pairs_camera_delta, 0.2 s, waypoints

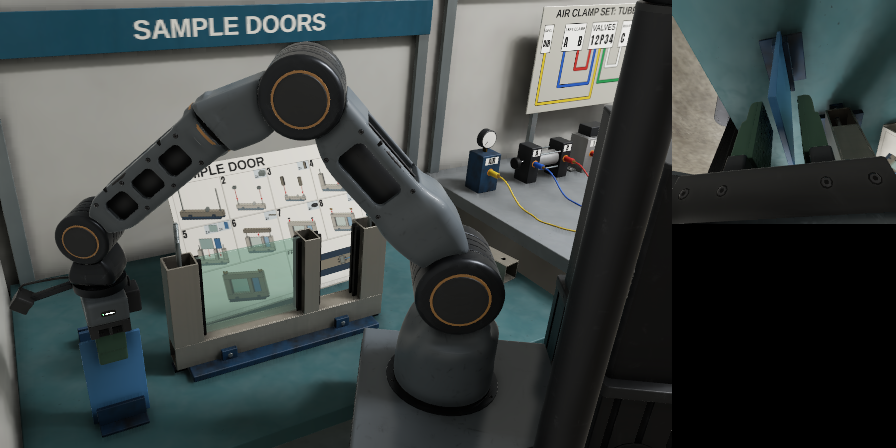R -325 176 882, -3 90 44, -47 -40 79, 27. Base. Camera 1453, 3 -90 -44

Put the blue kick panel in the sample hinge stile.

grip=-27 | base forward=+0 left=+0 turn_left=+0.0
